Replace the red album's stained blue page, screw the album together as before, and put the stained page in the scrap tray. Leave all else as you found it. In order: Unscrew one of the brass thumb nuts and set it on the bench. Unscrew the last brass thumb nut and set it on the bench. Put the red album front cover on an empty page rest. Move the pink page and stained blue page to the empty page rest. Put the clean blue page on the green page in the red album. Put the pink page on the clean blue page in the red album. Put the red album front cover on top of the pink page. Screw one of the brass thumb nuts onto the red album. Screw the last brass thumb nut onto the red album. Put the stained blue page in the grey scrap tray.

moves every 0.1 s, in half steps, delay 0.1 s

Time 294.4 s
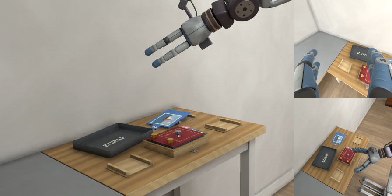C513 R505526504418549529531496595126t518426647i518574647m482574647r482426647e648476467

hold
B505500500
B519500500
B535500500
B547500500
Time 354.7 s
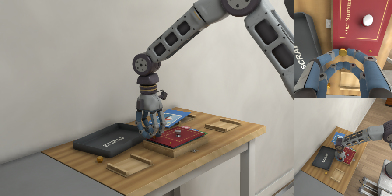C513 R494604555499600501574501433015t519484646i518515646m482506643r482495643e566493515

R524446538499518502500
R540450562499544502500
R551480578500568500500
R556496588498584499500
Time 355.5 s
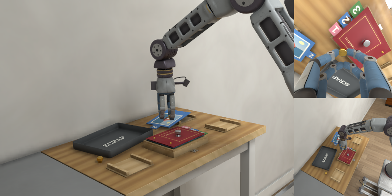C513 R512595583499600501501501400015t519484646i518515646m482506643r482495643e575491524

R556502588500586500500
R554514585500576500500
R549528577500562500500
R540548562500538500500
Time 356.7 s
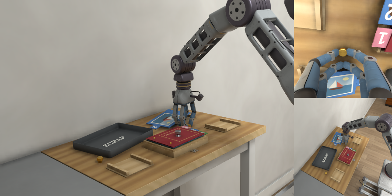C513 R530614611499600501436500423015t519484646i518515646m482506643r482495643e577502544

hold
Rt500507498i500488496m500495498r500505498
Rt500501500i500499500m500499500r500501500
Rt500500499i500501500m500501500r500499500
Rt500500499
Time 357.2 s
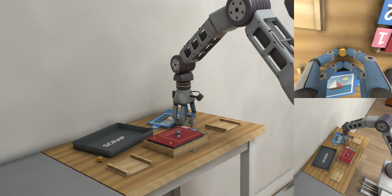C513 R530614611499600501436500423018t519483647i518517647m482507643r482494643e577502544

Rt500499499i500500499m500501499r500499499
Rt500499500i500500499m500501500
Rt500495500i500504499m500505500r500495500
Rt500492500i500508500m500513502r500487502
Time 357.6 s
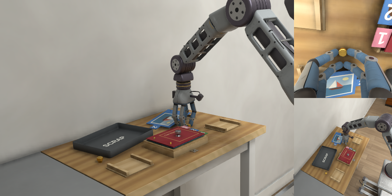C513 R530614611499600501436500423021t519481646i518518646m482508643r482492643e577502544

Rt500494500m500514503r500486503
Rt500498500m500511503r500489503
Ri500501500m500506502r500493502
Rm500503501
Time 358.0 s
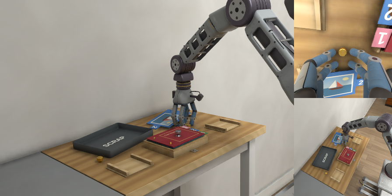C513 R530614611499600501436500423034t519475646i518525646m482522646r482478646e577502544

R498484496t500497500i500503500m500505500r500495500
R496456491r500496500
R491430476
R485420460502498501500
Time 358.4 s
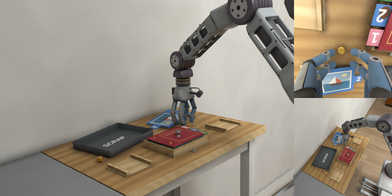C513 R529609609499600501436500423039t519472646i518527646m482527646r482473646e578500542

R480424441509494505500
R478440425516490512500
R473460413521486520500
R470478407521482523500
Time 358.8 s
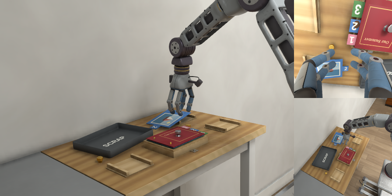C513 R525595597493599509440503420040t519472646i518528646m482528646r482472646e583490529

R470494404517480522500
R469506401511482521500
R468514403506484518500
R468516403502484515500
